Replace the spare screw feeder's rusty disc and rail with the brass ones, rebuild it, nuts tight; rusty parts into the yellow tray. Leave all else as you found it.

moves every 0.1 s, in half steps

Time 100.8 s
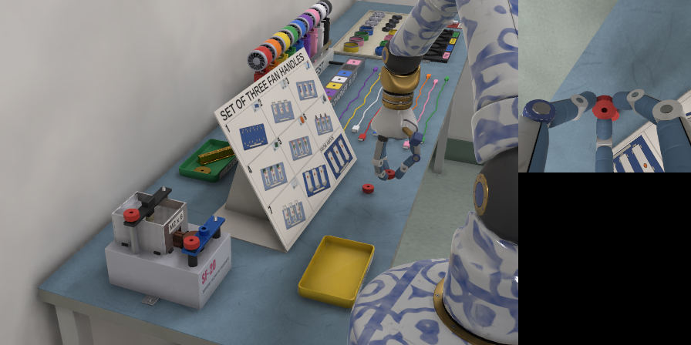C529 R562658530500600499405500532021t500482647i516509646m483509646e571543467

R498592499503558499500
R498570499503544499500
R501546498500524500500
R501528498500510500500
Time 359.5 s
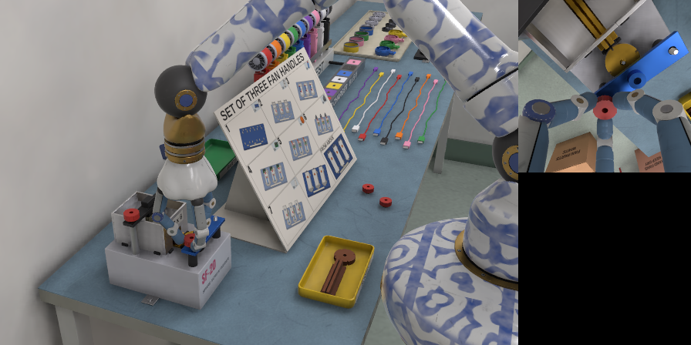C529 R467644453500600500600500495021t500483646i516509646m484510646e534538468

hold
R502502501t500508496i491495495m510494495
Rt500509496i489494495m511493495
R502502501500508500500t500512494i486492492m515491492
R502502501500548500500t500513494i485491492m516491491
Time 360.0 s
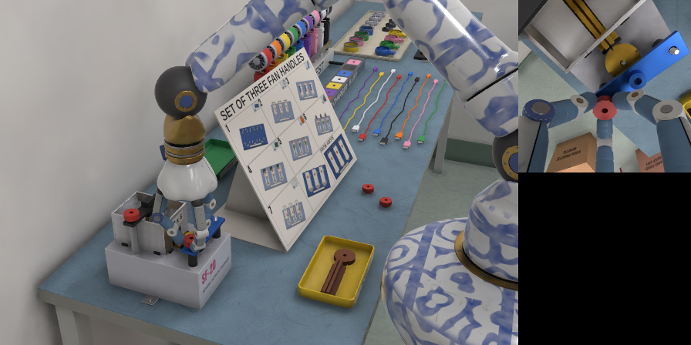C529 R467644453500600500600500493020t500483646i515509645m484509646e534538468

R502502501500592500500
R502502501500618500500
R502502501500624500500m515490492
R502502501502624501500t500513494
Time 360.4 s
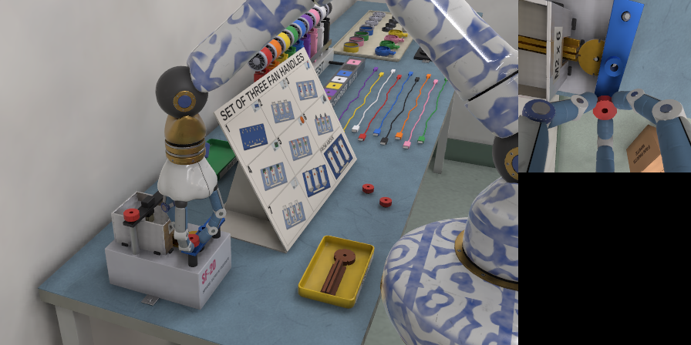C529 R468644453500600500568500427020t500483646i516508645m485510646e533534462

R502502501503622499500
R502502501500622500500
R502502501500624500500
R502502501500624500500
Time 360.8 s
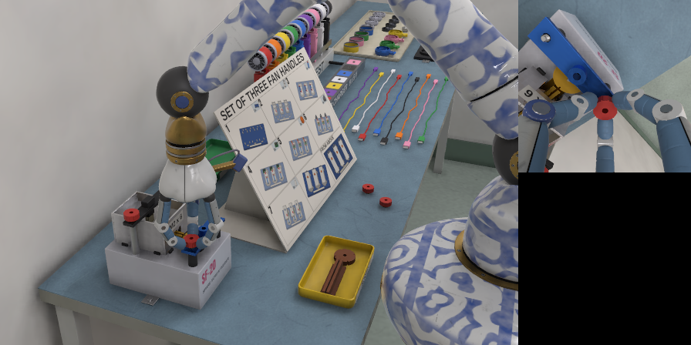C529 R468644453500600500488500401020t500483646i516509645m484510646e532531454

R500502500500622500500
R502502501500622500500
R502502501500624500500i484492492
R502502501501624498500
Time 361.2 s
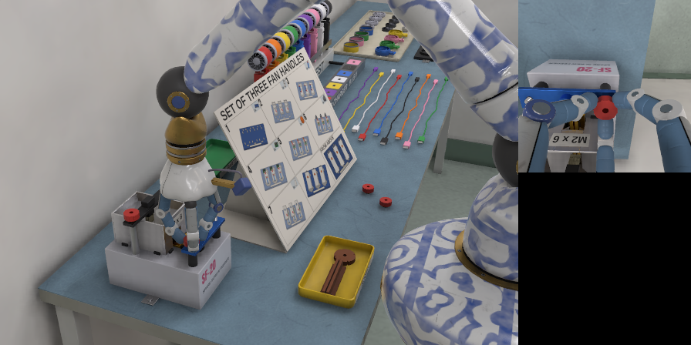C529 R468644453500600500416500446020t500483646i516509646m485510646e530530447

R502502501503622499500
R500502500502622501500
R501502503502624501500i483492491m514488491
R501502503500624500500
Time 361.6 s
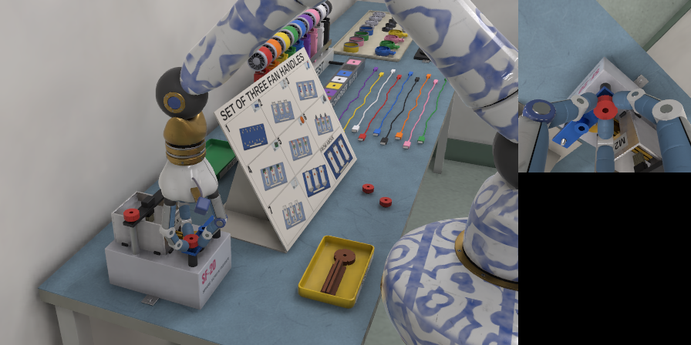C529 R468644453500600500402500519020t500483646i516509646m485510646e528529439

R501502503502622501500
R501502503502622501500
R501502503502624501500
R501502503502624501500
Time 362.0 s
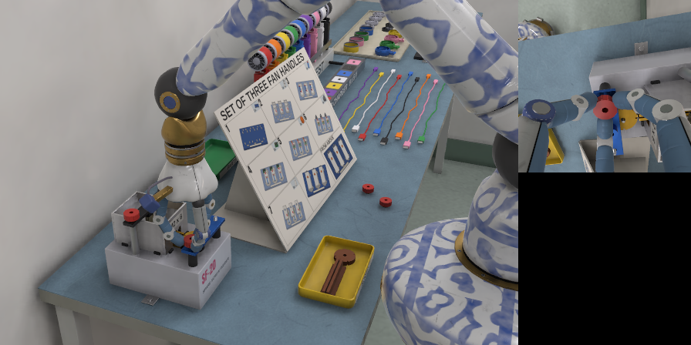C529 R467644452500600500462500593020t500483646i516509646m485509646e526530432

R503502504502622501500
R503502504502622501500
R503502504502624501500
R504502502502624501500m514491492
